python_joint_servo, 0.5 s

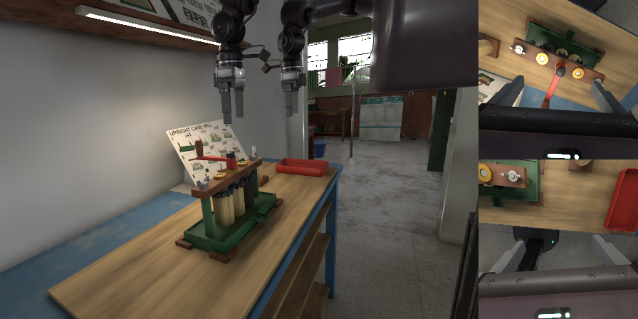R joints 135 55 -129 131 -74 18 152, 370 -226 315, 0 0 -100, 15 -99 0, 110. L joints 125 10 -119 101 -60 28 16, 457 1 327, 4 -2 -100, -28 96 -3, 110. Torso joints 862. Base. Camera 119 543 376, 51 -82 -26, -86 -50 -8
right.servo_j([2.356, 0.957, -2.247, 2.292, -1.285, 0.313, 2.649])
right.gripper.move(0.110)
left.servo_j([2.190, 0.169, -2.077, 1.757, -1.051, 0.488, 0.285])
left.gripper.move(0.110)
torso.move(0.862)
base.move(0.000, 0.000, 0.000)

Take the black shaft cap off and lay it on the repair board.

right.servo_j([2.354, 0.958, -2.248, 2.292, -1.284, 0.311, 2.649])
left.servo_j([2.106, 0.180, -2.023, 1.689, -1.152, 0.455, 0.848])
